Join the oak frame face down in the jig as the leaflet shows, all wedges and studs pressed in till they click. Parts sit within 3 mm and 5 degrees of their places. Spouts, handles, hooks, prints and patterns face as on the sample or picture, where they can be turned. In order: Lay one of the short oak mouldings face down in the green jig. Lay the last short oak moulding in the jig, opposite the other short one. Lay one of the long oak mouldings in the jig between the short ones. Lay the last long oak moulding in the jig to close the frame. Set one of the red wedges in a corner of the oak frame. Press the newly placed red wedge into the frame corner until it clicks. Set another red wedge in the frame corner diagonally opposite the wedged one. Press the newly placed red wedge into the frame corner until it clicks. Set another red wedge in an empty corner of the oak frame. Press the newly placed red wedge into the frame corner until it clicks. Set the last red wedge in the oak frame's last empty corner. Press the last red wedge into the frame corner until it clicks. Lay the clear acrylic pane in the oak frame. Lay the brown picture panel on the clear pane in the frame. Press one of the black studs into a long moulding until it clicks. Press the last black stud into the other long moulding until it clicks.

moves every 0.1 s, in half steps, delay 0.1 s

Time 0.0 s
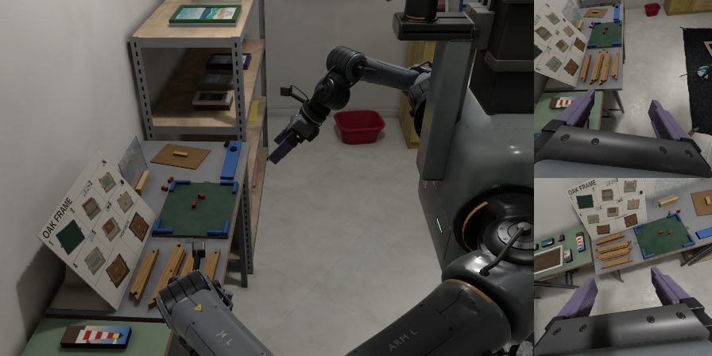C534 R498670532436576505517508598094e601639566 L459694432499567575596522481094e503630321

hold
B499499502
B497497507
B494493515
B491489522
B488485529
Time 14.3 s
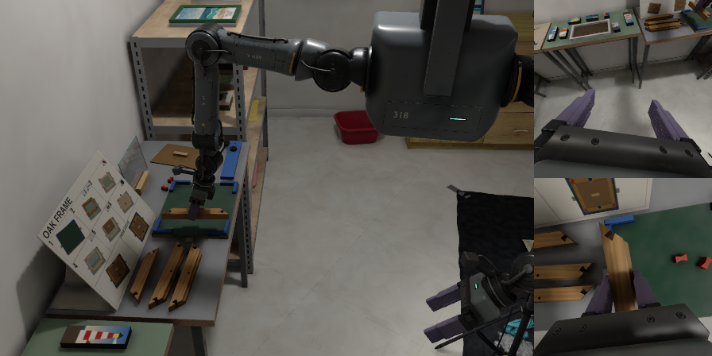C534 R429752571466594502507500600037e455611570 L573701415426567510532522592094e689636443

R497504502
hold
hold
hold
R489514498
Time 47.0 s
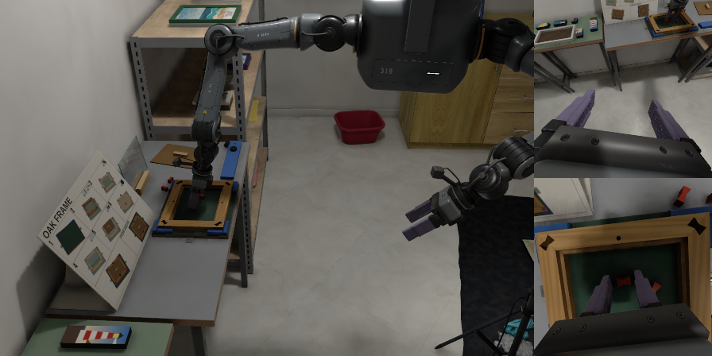C534 R425763602470595500499500600040e459629633 L579701489426567510532522592094e695636517

hold
hold
hold
R500500500500500500460
hold
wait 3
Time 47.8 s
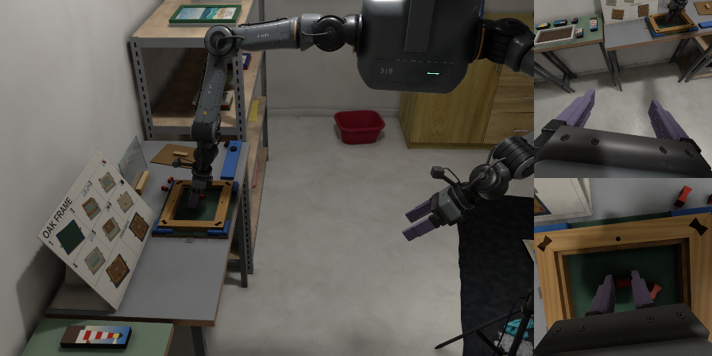C534 R425764602469595500499499600023e459629633 L579701489426567510532522592094e695636517

hold
R500488500
R500468500
R507448507500494500500
R525436522500482500500
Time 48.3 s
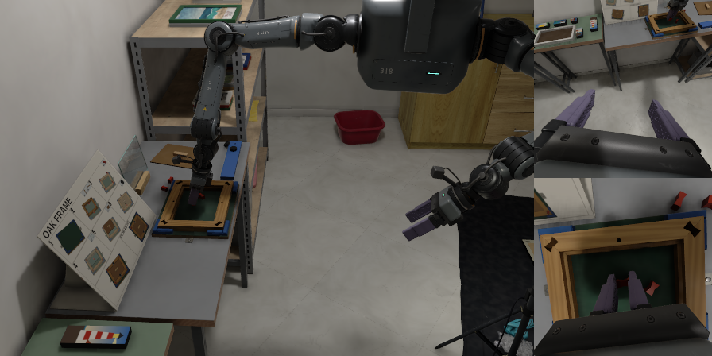C534 R425759602469595500498500600022e459627634 L579701488426567510532522592094e695636517

R549448544500468500500e508426533
R574474566500456500500
R587492576499448498500
R590496579500444500500
R581496573498448501500
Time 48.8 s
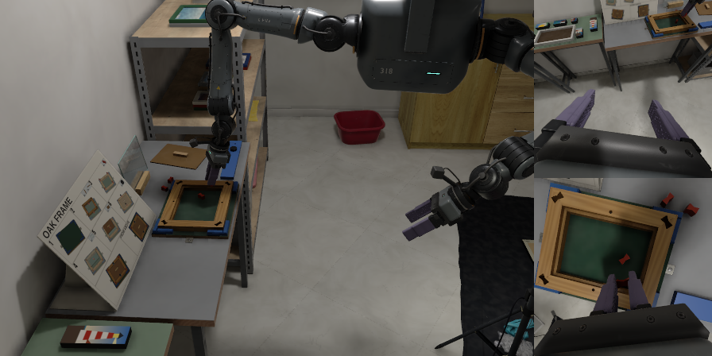C534 R445750619472595487456499590022e461608641 L579701489426567510532522592094e695636517

R569496562497456499500
R548504542499468498500
R523516520500482500500
R509518506500492500500
hold
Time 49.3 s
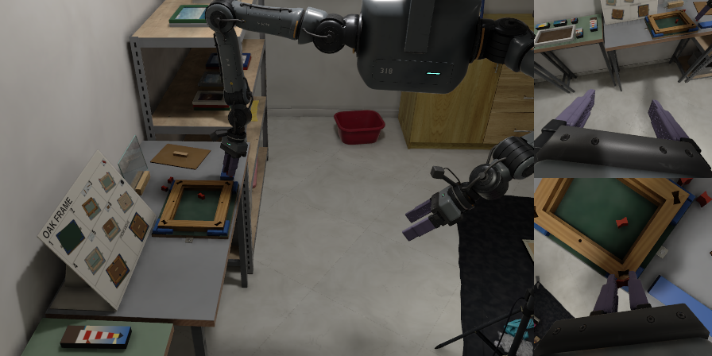C534 R456751629476595480435500576022e461609641 L579701489426567510532522592094e695636517

R500502500
hold
hold
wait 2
R491514494
R485528488500502500500
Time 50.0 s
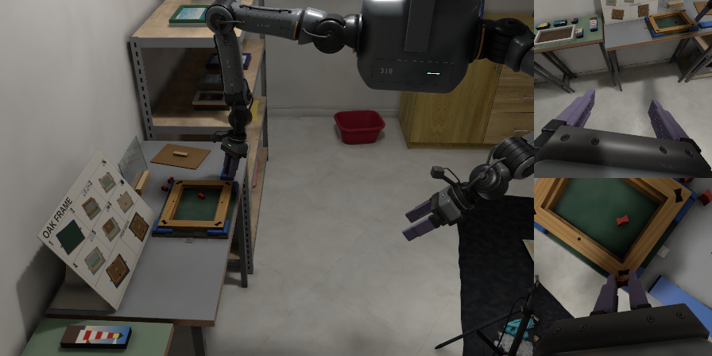C534 R456752629476595480435500576022e461610641 L579701489426567510532522592094e695636517

R488528489
R494522494
R496518498
R499514498
hold
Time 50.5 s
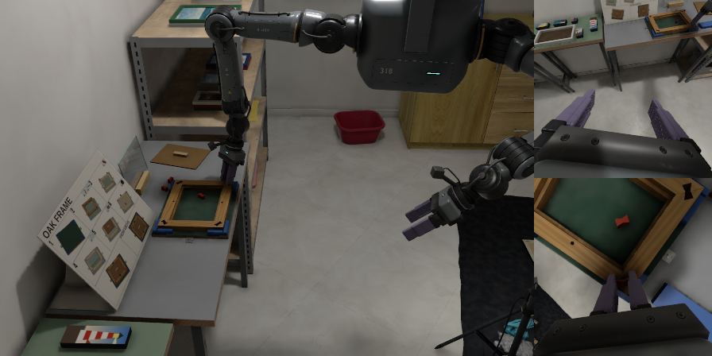C534 R454759627476595480436500576022e460616640 L579701489426567510532522592094e695636517

R500502500
hold
hold
R500500500500500500510
R500500500500500500509
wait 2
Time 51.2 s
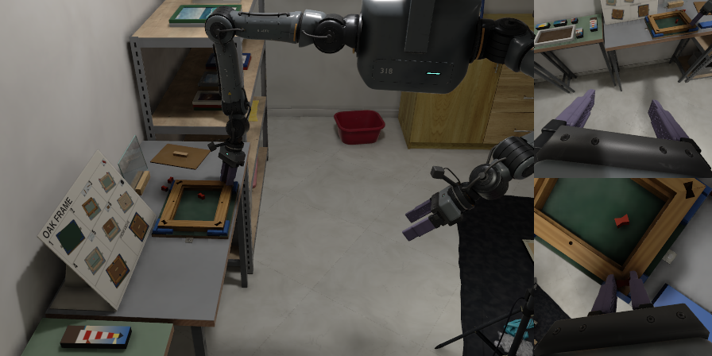C534 R454759627476595480436500576032e460617640 L579701489426567510532522592094e695636517

R500498500
R495488496
R490480492
R493486493
hold
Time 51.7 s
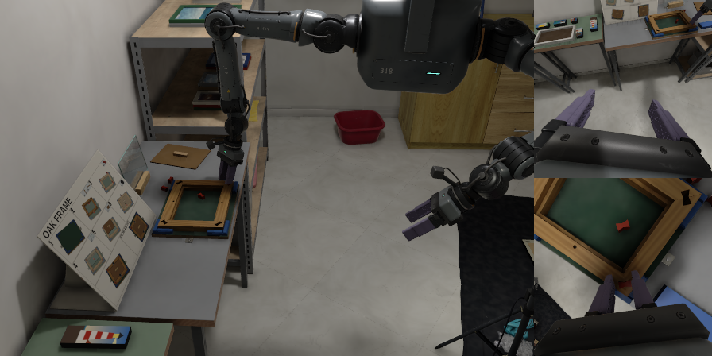C534 R452756626476595480436500576031e460615640 L579701489426567510532522592094e695636517

hold
R500500500500500500469
hold
hold
hold
hold
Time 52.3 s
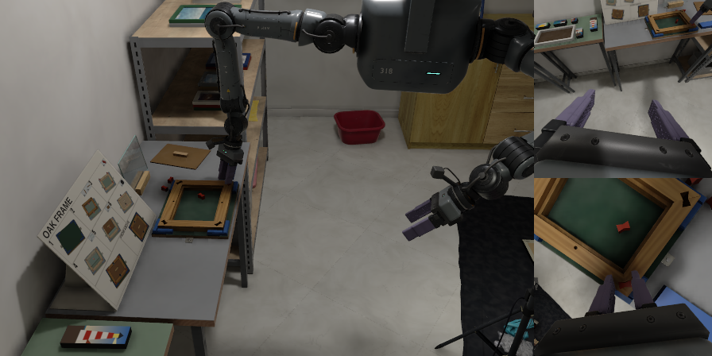C534 R452756626476595480436500576020e460614640 L579701489426567510532522592094e695636517

hold
hold
hold
hold
R500508500
R500514500
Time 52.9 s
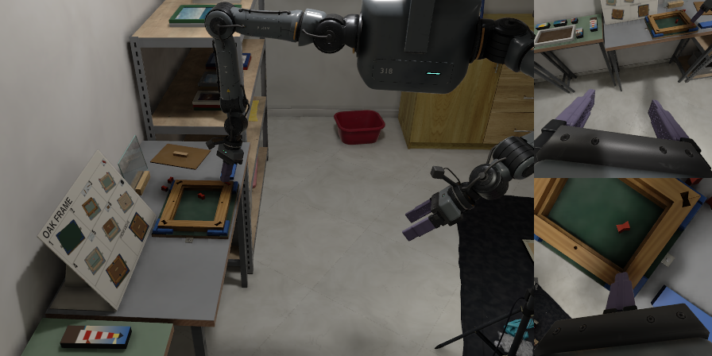C534 R452756626476595480436500576000e460614640 L579701489426567510532522592094e695636517

R501516502
R501516502
R503516501
R503520501
R504526499
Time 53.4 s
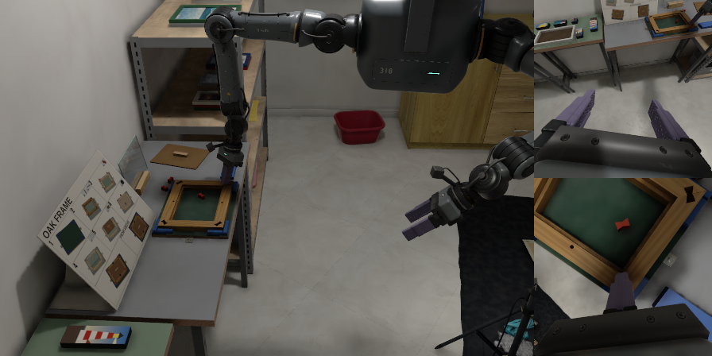C534 R452759626476595480436500577000e460617640 L579701489426566510532522592094e695636517

R504530499
R506530501
hold
hold
R504512499
R503494501500500500540
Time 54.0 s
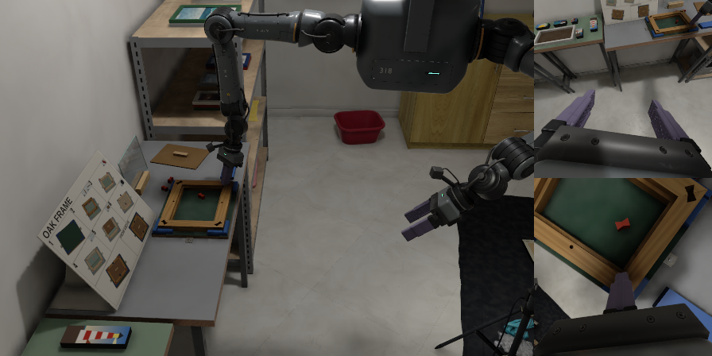C534 R452760626476595480436500577000e460618639 L579701489426566510532522592094e695636517

R500472500
R492450498
R468450485501494502500
R447466468500488500500
R428486457500484500500
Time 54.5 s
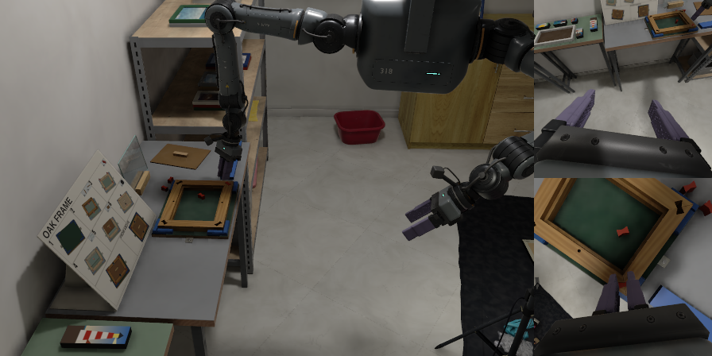C534 R448751624477595480433499575032e461608640 L579701489426567510532522592094e695636517

R422504456500484500500
R437528460500488500500
R457546471500492500500
R476552482
R488548489500498500500
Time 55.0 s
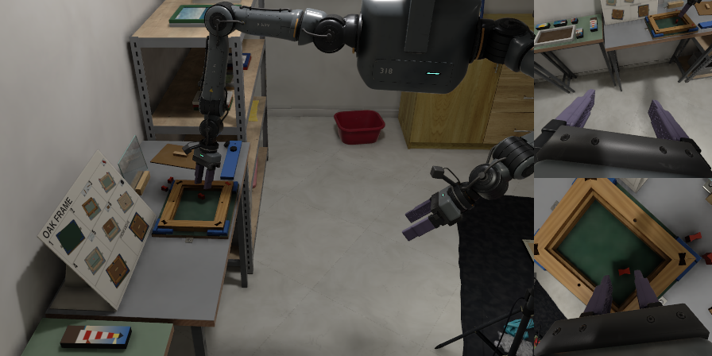C534 R432757614479595477425500567040e460617638 L579701488426567510532522592094e695636517

R493536493
R497522495
R499510498
hold
hold
